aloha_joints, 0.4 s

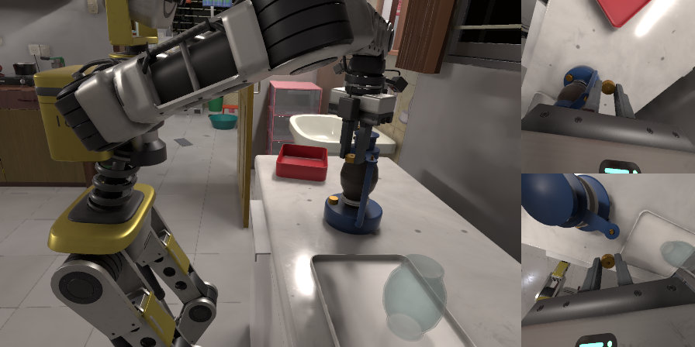R joints 117 26 -107 90 -66 86 25, 462 -96 204, 1 0 -100, 57 -82 0, 24. L joints 122 13 -128 63 -48 81 151, 548 121 207, 0 -1 -100, 90 43 0, 23. Torso joints 399. Base. Camera 239 -681 412, 7 92 -40, 100 -6 5
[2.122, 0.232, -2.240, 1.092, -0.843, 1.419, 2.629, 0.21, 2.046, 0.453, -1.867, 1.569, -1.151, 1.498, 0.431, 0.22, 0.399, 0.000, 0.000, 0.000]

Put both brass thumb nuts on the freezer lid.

[1.936, 0.346, -2.224, 1.128, -1.011, 1.282, 2.549, 0.00, 1.985, 0.553, -2.011, 1.880, -1.282, 1.274, 1.024, 0.00, 0.399, 0.000, 0.000, 0.000]
